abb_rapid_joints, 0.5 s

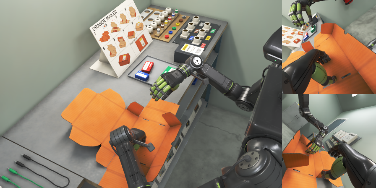R joints 14 26 2 106 92 -72 -69, 466 -149 951, 39 54 -74, 10 78 62, 67, tips 15 6 124, 21 88 125, 4 88 125, -12 88 122, -27 86 110. L joints 43 28 -47 91 74 -75 -44, 463 65 837, 1 0 -100, -7 100 -1, 57, tips 15 -10 124, 21 -82 125, 4 -81 125, -12 -83 122, -28 -85 109. Torso joints 424. Base. Camera 119 696 1797, 34 -66 -67, -89 -46 0
T_ROB_R: MoveAbsJ [14.0,26.0,1.6,105.8,92.2,-72.2,-68.8], vmax, fine, tool0;
T_ROB_R: g_MoveTo 66.6;
T_ROB_R: Set_thumb [15.1,6.0,124.4];
T_ROB_R: Set_index [20.9,87.7,125.3];
T_ROB_R: Set_middle [4.1,87.5,125.1];
T_ROB_R: Set_ring [-12.3,88.2,121.6];
T_ROB_R: Set_little [-27.0,86.1,110.1];
T_ROB_L: MoveAbsJ [42.9,28.0,-47.4,90.8,74.0,-74.8,-44.4], vmax, fine, tool0;
T_ROB_L: g_MoveTo 56.8;
T_ROB_L: Set_thumb [15.2,-9.9,124.0];
T_ROB_L: Set_index [20.8,-82.2,125.1];
T_ROB_L: Set_middle [4.1,-81.3,124.9];
T_ROB_L: Set_ring [-12.2,-82.6,121.5];
T_ROB_L: Set_little [-27.8,-84.7,109.4];
Set_torso [423.6];
Set_base [0.0,0.0,0.0];

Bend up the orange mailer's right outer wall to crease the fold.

T_ROB_R: MoveAbsJ [-6.1,20.2,17.7,102.8,113.1,-75.9,-81.8], vmax, fine, tool0;
T_ROB_R: g_MoveTo 62.2;
T_ROB_R: Set_thumb [15.2,8.0,124.4];
T_ROB_R: Set_index [20.8,85.1,125.3];
T_ROB_R: Set_middle [4.1,85.5,125.1];
T_ROB_R: Set_ring [-12.3,86.2,121.6];
T_ROB_R: Set_little [-26.9,86.0,109.1];
T_ROB_L: MoveAbsJ [42.0,28.0,-47.7,90.0,73.7,-74.1,-45.4], vmax, fine, tool0;
T_ROB_L: g_MoveTo 54.3;
T_ROB_L: Set_thumb [14.8,-12.4,124.4];
T_ROB_L: Set_index [20.6,-81.1,125.3];
T_ROB_L: Set_middle [4.0,-81.7,125.6];
T_ROB_L: Set_ring [-12.2,-82.5,121.5];
Set_base [-0.2,0.0,0.0];
